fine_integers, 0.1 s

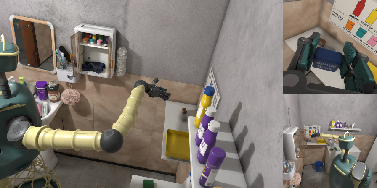R 986 -332 1255, 89 -15 -43, -17 -99 0, 49. Base. Camera 14 -1268 2110, 52 65 -55, 82 -57 11
98626,-33222,125534,25728,-2152,16311,4905,0,0,0

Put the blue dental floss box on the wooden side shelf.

100553,-36639,121774,25275,-2951,16088,4301,-32,1,4
